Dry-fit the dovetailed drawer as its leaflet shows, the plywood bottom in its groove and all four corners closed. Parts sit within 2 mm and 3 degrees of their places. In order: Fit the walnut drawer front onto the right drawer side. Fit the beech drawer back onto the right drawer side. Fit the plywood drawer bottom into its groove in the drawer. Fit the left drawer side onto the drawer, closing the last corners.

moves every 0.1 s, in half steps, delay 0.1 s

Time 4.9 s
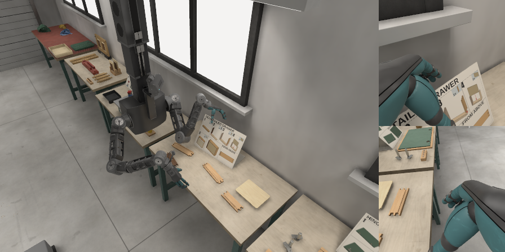C540 R485812497547580538537521409096t515488623i521606624m504606625r487607622e370806516 L551788616519586453408499462096t515512623i521394624m504394625r487393622e480824606

hold
Rm500498500
Ri498500500m500481499r500489501
Ri496500500m500456485r500458494
Ri495500500m502444462r502436467
Rm502457456r503448447
Ri498500500m502481468r502476456
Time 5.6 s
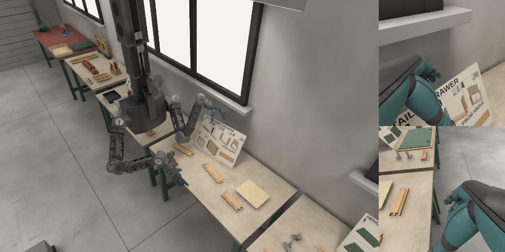C540 R485812497547580538537521409077t515488623i517605624m505554601r488552604e370806516 L551788616519586453408499462096t515512623i521394624m504394625r487393622e480824606

Rm501495486r501496478
Rm500499493r500499493
Rt500501500i499499500m500500495r500500495
R495490506500498500500t500505501i499496501 L505496492501500492500e499514510
R486476517500496500500t500505501 L510492481502500482500e497534528
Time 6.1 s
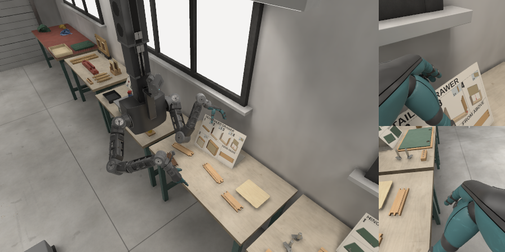C540 R485812497547580538537521409070t515489623i515604624m506544575r490540568e370806516 L551788615519586453408500462096t515512623i521394624m504394625r487393622e480824606

R471464535t500506502i500494502r500500499 L520486456505498468500e503558555
R455460556500498500500t500509502i500490502m500500498r500500498 L529478426508496455500e517574582
R441460573t500505501i500495501m500500499r500500499 L533472399513498447500e545572603
R434460584t500509501i500492501m500500498r500500498 L531468380517500441500e578550614
R434466584500502500500t500513501i501489501m500500497r500500497 L524466370523504442500e607518608
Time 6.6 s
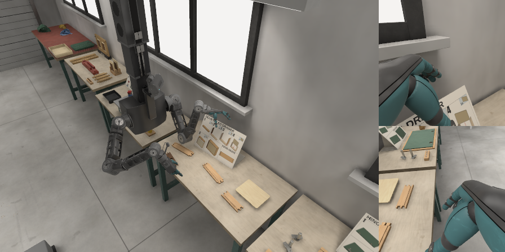C540 R475802509547580538538520410055t515499626i515594626m506544573r490540565e364805515 L558782599549578460414534461096t515512623i521394624m504394625r487393622e484837622

R439476579t500496499i500504499m500500501r500500501 L512466367525508442500e616486589
R450490562502502502500 L496462371529516446500e590470548
R464502543 L477460375533526451500e555468513
R480506524t500495499i500504499 L452456385534534459500e531474493
R491504509500500500500 L429456399533542467500e521476486
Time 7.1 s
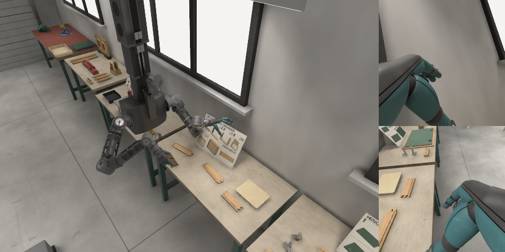C540 R462799525547580537537521409059t515496625i515598626m506544574r490540566e353804515 L559773567576557469437577486096t515512623i521394624m504394625r487393622e507835639

L409456419530548475500e515480485
L393458438528552484500e510482481
L381462457525554492500e502482476
L374466472520554498500e497484472
L371470486518554504500e505478472
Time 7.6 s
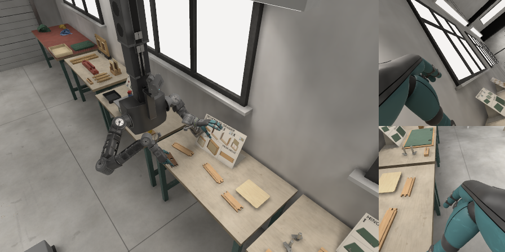C540 R462799526547580537537521409061t515495625i515598625m506544574r490540566e352804516 L533764549568554451454584530096t515512623i521394624m504394625r487393622e510830634

L370476496516552505500e509472471
L371478504513552507500e518464478
L373484510513550511500e511466473
L380488515513548511500e514462477
L392494518513544511500e510466477
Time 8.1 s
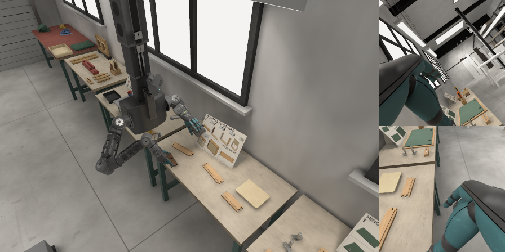C540 R462799526547580537537521409061t515495625i515598625m506544574r490540566e352804516 L499759548538565434469576557096t515512623i521394624m504394625r487393622e512823627

L418498517511536509500e517468490
L445504513511526507500e515476493
L471506507510516505500
hold
hold
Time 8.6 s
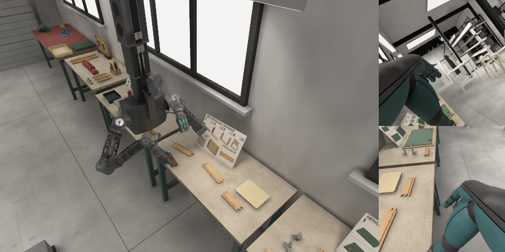C540 R462799526547580537537521409061t515495625i515598625m506544574r490540566e353804516 L482760552518573434481568570096t515512623i521394624m504394625r487393622e515816624

L502500498500500500500
hold
L499488492498506502500
L498470482493516505500e504490496
L491448465489528509500e514474495
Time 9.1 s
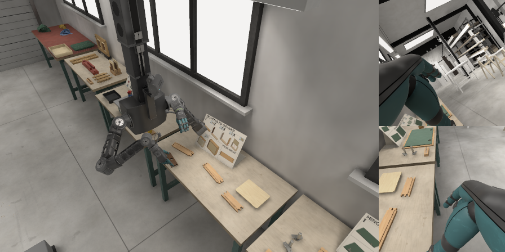C540 R461799526547580537537521409061t515495625i515598625m506544574r490540566e353804516 L482758551515573433482569570096t515512623i521394624m504394625r487393622e515816624

L484430452485538511500e515466491
L474410451483542512500e518448484
L467394461483540512500e513436473
L464382481485534509500e518414474
L460376498488528505500e516404473
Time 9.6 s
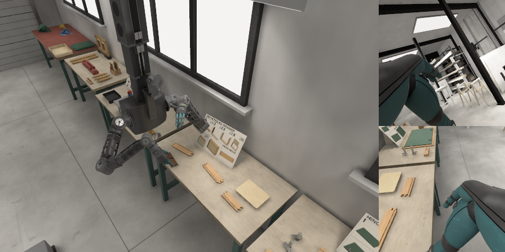C540 R462799526547580537537521409061t515495625i515598625m506544574r490540566e352804516 L475737540486564425497576565096t515512623i521394624m504394625r487393622e519805620

L461376514490520503500e518390482
R500500502 L460376524492516501500e510392483
L463378535492512497500e512382497
L462380543494508495500e504380502
L466390547494504495500e496392504
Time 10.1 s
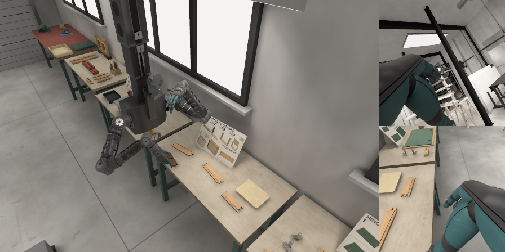C540 R461799526547580537537521409061t515495625i515598625m506544574r490540566e353804516 L464705545474559423507580559096t515512623i521394624m504394625r487393622e522778616

L468404545497504494500e484408499
L474426540497504494500e489432505
L481452534496504496500e497452512
L490476521e501476510
L495490510500502500500
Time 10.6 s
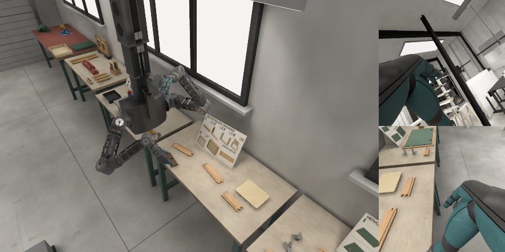C540 R462799526547580537537521409061t515495625i515598625m506544574r490540566e353804516 L458686555474558423512581557096t515512623i521394624m504394625r487393622e521756617

hold
hold
hold
R500498500 L500498500
R500490500e500490500 L500492500e502492500
R500480500e500480500 L500480500e502480500
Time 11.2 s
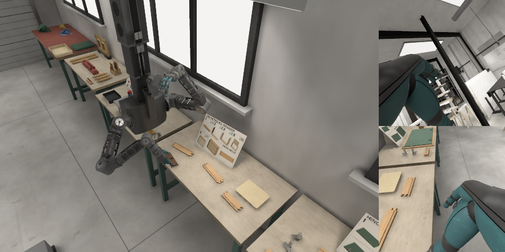C540 R461799526547580537537521409061t515495625i515598625m506544574r490540566e353804516 L457685556473558423513581557096t515512623i521394624m504394625r487393622e521755618

R500468500e498468500 L500470500e502470500
R500462500e500462500 L500462500e500462500
R500452500e502454498 L500452500e498454500
R500446500e504452498 L500446500e496448500
R500448500e504452498 L500448500e498450500
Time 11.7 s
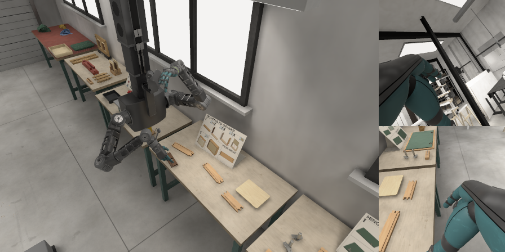C540 R461789526547580537537521409061t515495625i515598625m506544574r490540566e353796515 L457675556473558423513581557096t515512623i521394624m504394625r487393622e521746618

R500452500e502456500 L500452500e500454500
R500458500e500456500 L500456500e502458500
R500456500e500456500 L500456500e502456500
R500456500e500454500 L500456500e502456500
R500454500e500454500 L500454500e500454500
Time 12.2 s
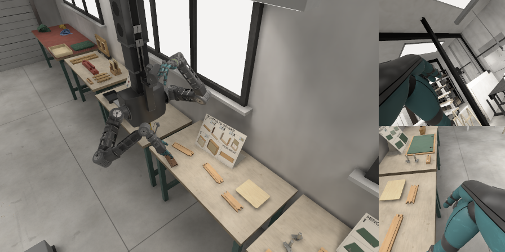C540 R461777526547580537537521409061t515495625i515598625m506544574r490540566e353784515 L457663556473558423513581557096t515512623i521394624m504394625r487393622e520734618

R500456500e498454500 L500456500e500458500
R500458500e498456500 L500460500e502460500
R500458500e500456500 L500458500e502458500
R500456500e500456500 L500454500e500456500
R500456500e500458500 L500456500e500456500
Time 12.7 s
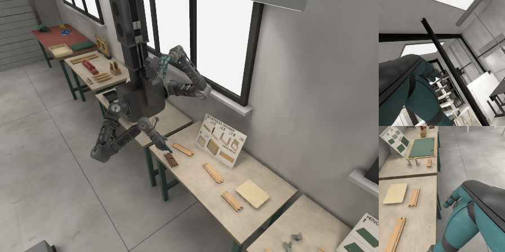C540 R461766526547580537537521409061t515495625i515598625m506544574r490540566e353773515 L457652556473558423513581557096t515512623i521394624m504394625r487393622e520723618

R500456500e500458500 L500458500e500458500
R500456500e500458500 L500458500e500458500
R500456500e500456500 L500456500e500456500
R500458500e498456500 L500458500e502458500
R500458500e498456500 L500458500e502458500
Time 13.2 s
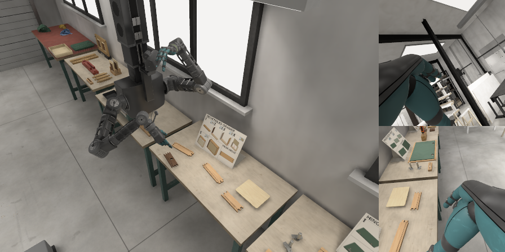C540 R461755526547580537537521409061t515495625i515598625m506544574r490540566e353762515 L457641556473558423513581557096t515512623i521394624m504394625r487393622e520712618

R500456500e500456500 L500456500e500456500
R500456500e500458500 L500456500e500456500
R500458500e500458500 L500456500e500458500
R500462500e498460500 L500462500e500462500
R500468500e496464502 L500468500e502468500
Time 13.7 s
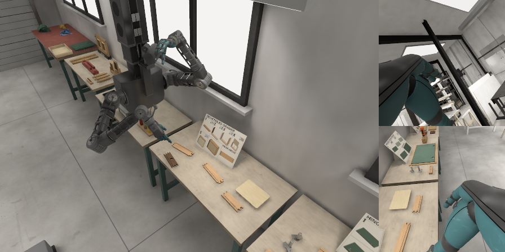C540 R461744526547580537537521409061t515495625i515598625m506544574r490540566e353751515 L457630556473558423513581557096t515512623i521394624m504394625r487393622e520701618

R500478500e496472504 L500478500e504476500
R500490500e498486504
Re498494500
hold
hold
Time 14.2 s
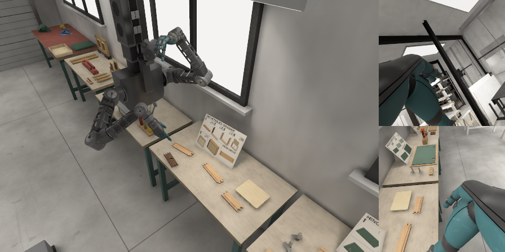C540 R461740526547580537537521409061t515495625i515598625m506544574r490540566e352745516 L457626556473558423513581557096t515512623i521394624m504394625r487393622e521696618

hold
hold
B500500503
B500500509
B499500517
B499500525
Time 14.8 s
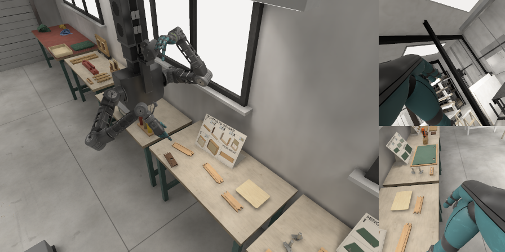C540 R462740526547580538538521410061t515495625i515598625m506544574r490540566e354745515 L458626556474558423512581557096t515512623i521394624m504394625r487393622e521696619

B498500533
B498500540
B498500548
B497500554
B497501561
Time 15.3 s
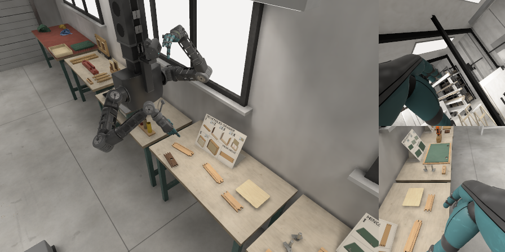C540 R475740535542580543548521415061t515495625i515598625m506544574r490540566e368745510 L467626564484558420505581558096t515512623i521394624m504394625r487393622e522696634

B497501566
B496501572
B496501576
B496501580
B496501583
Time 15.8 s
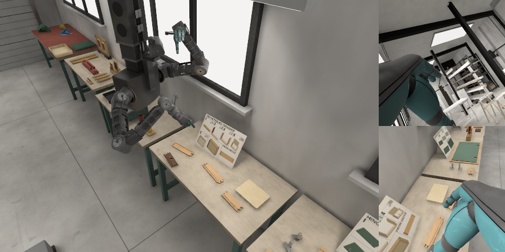C540 R497740556530580552567521429061t515495625i515598625m506544574r490540566e399745507 L482626582503558418491581557096t515512623i521394624m504394625r487393622e519696663

B495502586
B495503588
B496503590
B496503590
B496503589
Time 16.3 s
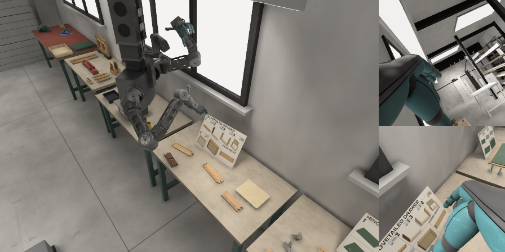C540 R516740589513580559585521452061t515495625i515598625m506544574r490540566e438745513 L494626610527558423474581552096t515512623i521394624m504394625r487393622e505696698

B496504588
B497504586
B497504584
B497503581
B497503577
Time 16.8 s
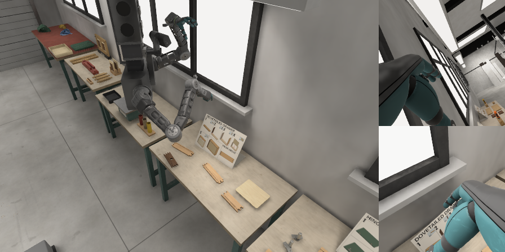C540 R525740629495580560596521481061t515495625i515598625m506544574r490540566e474745532 L498626642550558435460581542096t515512623i521394624m504394625r487393622e481696729

B498503572
B499504567
B499503562
B499502556
B499502549
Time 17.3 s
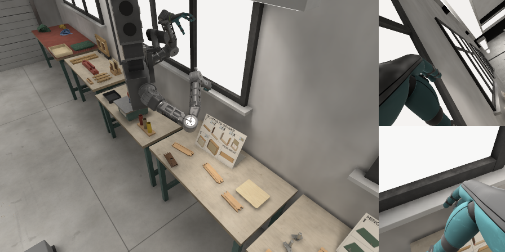C540 R524740662480580557598521505061t515495625i515598625m506544574r490540566e498745555 L494626667564558450451581530096t515512623i521394624m504394625r487393622e456696747

B500502541
B500502534
B499501526
B499501518
B500501510
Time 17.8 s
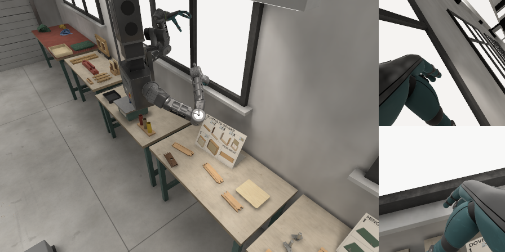C540 R520740679472580553596521519061t515495625i515598625m506544574r490540566e509745570 L489626681571558459447581523096t515512623i521394624m504394625r487393622e440696755

hold
hold
hold
hold
hold
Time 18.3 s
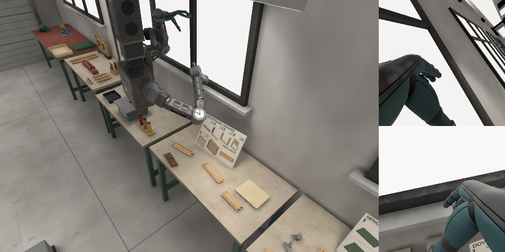C540 R519740682471580553596521521061t515495625i515598625m506544574r490540566e510745572 L489626683571558461446581522096t515512623i521394624m504394625r487393622e438696756

R500496500497510508500
R498492498495520516500
R494496495492532521500
R491508491486542525500e515480530
R485520489484552525500e518462520
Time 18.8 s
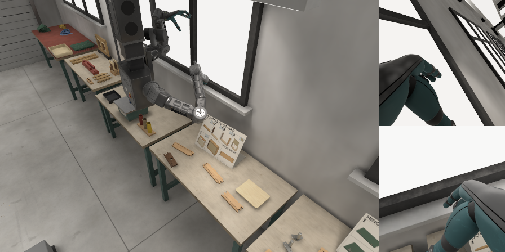C540 R518739681471579554595530508061t515495625i515598625m506544574r490540566e512744576 L489626683571558461446581522096t515512623i521394624m504394625r487393622e438695756

R482528482482556524500e519444510
R478538476482560524500e516442503
R474544474482562522500e514446503
R471550471482562520500e512448503
R467554467482562518500e510450503
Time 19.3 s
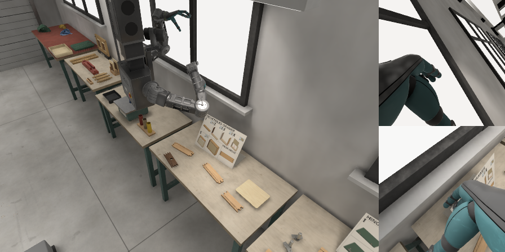C540 R514747677480582554578547458061t515495625i515598625m506544574r490540566e516732579 L489626683571558461446581522096t515512623i521394624m504394625r487393622e438695756

R465558463482564516500e508456501
R461564460485564515500e504462502
R458570458485564513500e504466500
R454572454485564513500e502468504
R450580449483564510500e504470504
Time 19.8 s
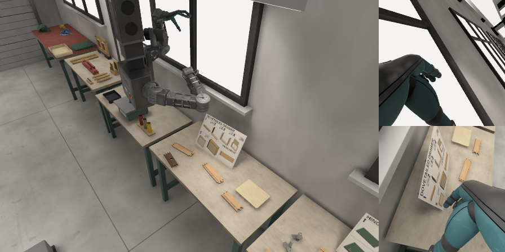C540 R505763667497587549536546419061t515495625i515598625m506544574r490540566e518721579 L489626683571558461446581522096t515512623i521394624m504394625r487393622e438695756

R447582445483564510500e502484502
R443590441481564508500
R440592436481564508500
R438598434481560506500
R438598430480556504500
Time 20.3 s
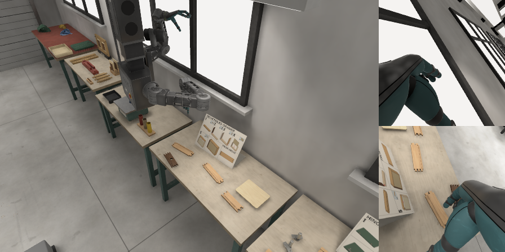C540 R492785652513594532482534408061t515495624i515598625m506544574r490540566e518722579 L489626683571558461446581522096t515512623i521394624m504394625r487393622e438696755

R438598430480552502500
R438598432480548502500
R438598430480544502500
R438598430478540502500
R438596428478536500500
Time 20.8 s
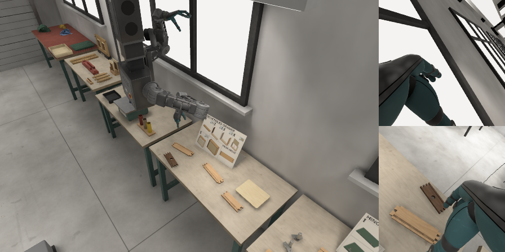C540 R477811634520598507442517420061t515495624i515598625m506544574r490540566e514737575 L489626683571558461446581522096t515512623i521394624m504394625r487393622e438696755

R440596430478532498500
R440596428478528498500
R440598428478526496500
R440598428476522494500
R442598430476520494500
